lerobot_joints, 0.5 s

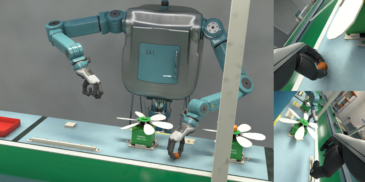R joints 63 72 -72 119 87 -47 -21, 407 -238 202, 1 0 -100, 47 88 0, 22, tips 16 21 107, 17 73 107, 7 43 74. L joints 26 35 -47 95 32 -48 10, 460 160 16, 0 0 -100, -83 55 0, 21, tips 15 -28 124, 24 -63 126, 7 -64 125. Torso joints 349. Base. Camera 2046 339 810, -93 -21 -31, -24 97 5
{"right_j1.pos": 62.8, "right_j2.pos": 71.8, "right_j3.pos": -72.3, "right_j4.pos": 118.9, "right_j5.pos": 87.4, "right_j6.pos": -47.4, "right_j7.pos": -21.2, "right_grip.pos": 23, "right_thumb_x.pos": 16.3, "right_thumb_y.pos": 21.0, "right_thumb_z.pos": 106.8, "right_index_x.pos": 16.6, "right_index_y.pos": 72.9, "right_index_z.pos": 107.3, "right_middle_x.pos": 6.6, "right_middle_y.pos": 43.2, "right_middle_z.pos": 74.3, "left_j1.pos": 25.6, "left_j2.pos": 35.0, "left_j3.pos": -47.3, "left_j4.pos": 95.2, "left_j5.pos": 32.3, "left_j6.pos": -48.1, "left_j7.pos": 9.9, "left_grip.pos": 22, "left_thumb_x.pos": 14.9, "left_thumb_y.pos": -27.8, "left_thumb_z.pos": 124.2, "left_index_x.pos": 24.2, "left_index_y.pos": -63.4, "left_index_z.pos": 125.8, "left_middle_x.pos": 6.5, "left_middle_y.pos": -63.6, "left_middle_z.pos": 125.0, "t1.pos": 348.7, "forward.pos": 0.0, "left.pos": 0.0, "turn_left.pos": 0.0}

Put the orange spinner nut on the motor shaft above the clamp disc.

{"right_j1.pos": 62.8, "right_j2.pos": 71.8, "right_j3.pos": -72.3, "right_j4.pos": 118.8, "right_j5.pos": 87.4, "right_j6.pos": -47.4, "right_j7.pos": -21.2, "right_grip.pos": 23, "right_thumb_x.pos": 16.3, "right_thumb_y.pos": 21.1, "right_thumb_z.pos": 106.8, "right_index_x.pos": 16.5, "right_index_y.pos": 72.9, "right_index_z.pos": 107.3, "right_middle_x.pos": 6.6, "right_middle_y.pos": 43.2, "right_middle_z.pos": 74.5, "left_j1.pos": 27.7, "left_j2.pos": 37.2, "left_j3.pos": -45.2, "left_j4.pos": 107.2, "left_j5.pos": 32.8, "left_j6.pos": -59.5, "left_j7.pos": 15.0, "left_grip.pos": 5, "left_thumb_x.pos": 16.0, "left_thumb_y.pos": -38.5, "left_thumb_z.pos": 121.7, "left_index_x.pos": 23.2, "left_index_y.pos": -56.7, "left_index_z.pos": 124.1, "left_middle_x.pos": 6.5, "left_middle_y.pos": -60.7, "left_middle_z.pos": 123.9, "t1.pos": 348.7, "forward.pos": 0.0, "left.pos": 0.0, "turn_left.pos": 0.0}
